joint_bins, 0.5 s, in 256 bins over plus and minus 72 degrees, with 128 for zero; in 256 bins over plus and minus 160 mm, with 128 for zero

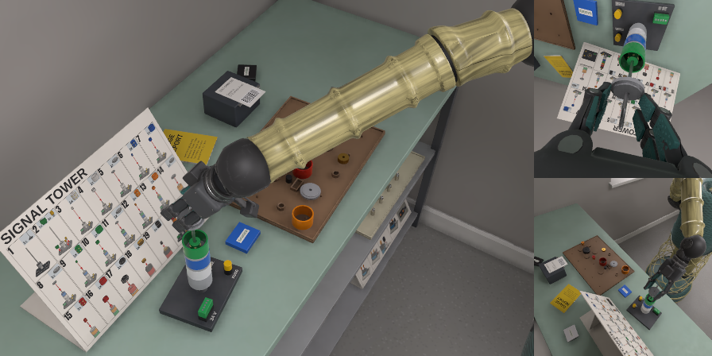R joints 145 -12 44 82 -56 -47 72, 817 249 275, 60 1 -80, -1 100 0, 47. Torso joints 517. Base. Camera 307 757 1122, 37 -57 -74, -84 -54 0

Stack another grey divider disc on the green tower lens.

126 124 124 133 124 136 136 89 128 128 128 128
